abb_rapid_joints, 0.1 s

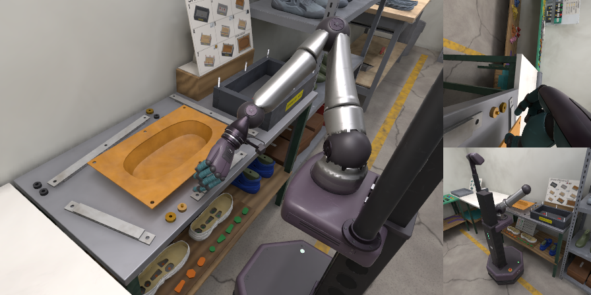R joints 50 55 82 134 -1 8 -132, 358 259 899, 57 47 -67, -63 78 2, 20, tips 15 23 124, 15 71 125, 6 44 75, -10 40 67, -21 39 60. Torso joints 600. Base. Camera -4 711 1509, 42 -64 -64, -81 -59 7
MoveAbsJ [49.8,54.9,82.0,134.4,-1.0,7.7,-131.8], vmax, fine, tool0;
g_MoveTo 20.0;
Set_thumb [14.8,22.5,124.4];
Set_index [14.8,71.4,125.5];
Set_middle [6.4,43.6,74.5];
Set_ring [-9.7,40.3,66.5];
Set_little [-21.4,38.8,60.0];
Set_torso [600.3];
Set_base [0.0,0.0,0.0];

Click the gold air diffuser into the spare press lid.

MoveAbsJ [40.7,59.6,76.8,132.2,-5.0,5.2,-134.8], vmax, fine, tool0;
g_MoveTo 19.9;
Set_thumb [14.7,22.4,124.4];
Set_index [15.3,70.7,125.7];
Set_middle [6.4,43.6,74.9];
Set_ring [-9.7,40.4,66.8];
Set_little [-21.2,38.8,60.1];
Set_base [0.0,-0.1,0.0];
